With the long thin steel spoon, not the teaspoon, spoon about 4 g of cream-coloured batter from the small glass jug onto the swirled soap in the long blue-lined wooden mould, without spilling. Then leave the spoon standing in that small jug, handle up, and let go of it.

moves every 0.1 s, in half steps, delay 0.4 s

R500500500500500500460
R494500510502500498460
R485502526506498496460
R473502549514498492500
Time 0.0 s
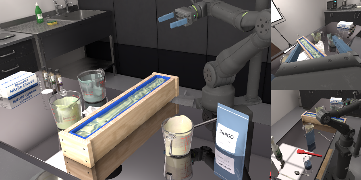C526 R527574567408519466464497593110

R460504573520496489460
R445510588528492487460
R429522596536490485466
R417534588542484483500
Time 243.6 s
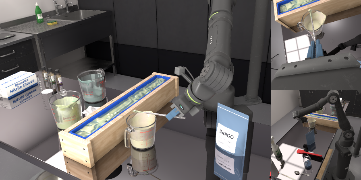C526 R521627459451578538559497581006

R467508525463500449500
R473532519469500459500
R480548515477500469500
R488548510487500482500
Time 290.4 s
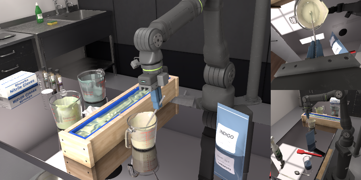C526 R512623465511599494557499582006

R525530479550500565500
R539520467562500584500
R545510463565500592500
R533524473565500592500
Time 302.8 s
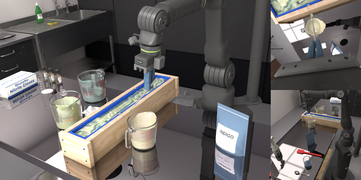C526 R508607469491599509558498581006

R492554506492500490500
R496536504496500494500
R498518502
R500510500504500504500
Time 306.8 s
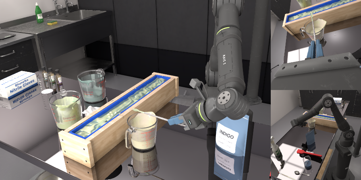C526 R522631458433554551559498580006

R473472519461500449500
R469490521461500449500
R467508523463502449500
R473532519469502457500
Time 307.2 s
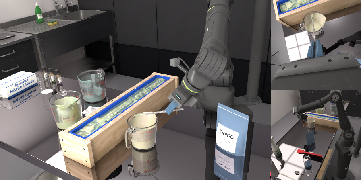C526 R521621459457584533559498581006

R480548515477500469500
R488546510486500484500
R494538506492500492500
R498522502
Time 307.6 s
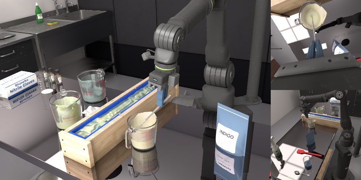C526 R514618464493600507559499581006

R500512500504500504500
R512518488527500533500
R527526477550500563500
R539518465562500582500
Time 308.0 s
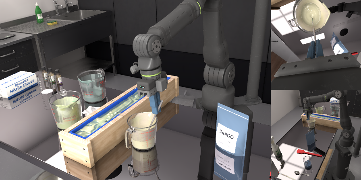C526 R511628466509599494559500581006

R545510463565500590500
R535524473567498594500
R518538487562498588500
R510506494537498553500
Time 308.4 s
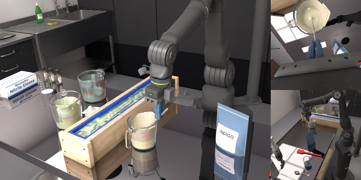C526 R514632464486598513559498581006

R512470492
R506468498
R502490498
hold
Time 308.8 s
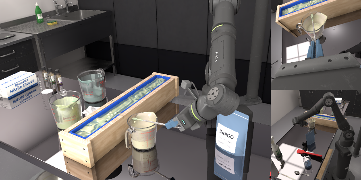C526 R520637459434555551560498580006

hold
hold
hold
hold
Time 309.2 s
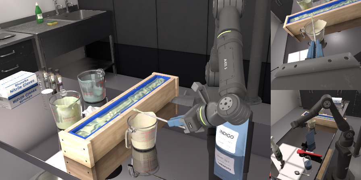C526 R522633458429546553559498580006

hold
hold
hold
hold
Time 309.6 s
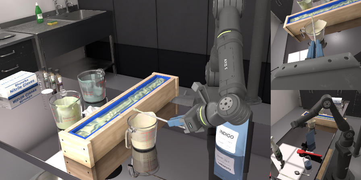C526 R522633458429546553559499580006

hold
hold
hold
hold
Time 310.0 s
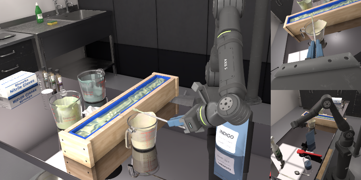C526 R522633458429546553559499580006

R502498500498500498500
R502490498492500492500
R502480498486500484500
R500466500477500469500
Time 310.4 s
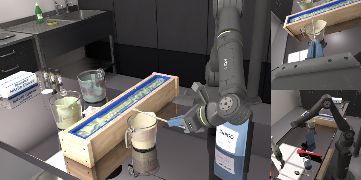C526 R522633458429546553559499580006

R496456502469500457500
R490450508465500451500
R486452512463500449500
R480460515461500449500
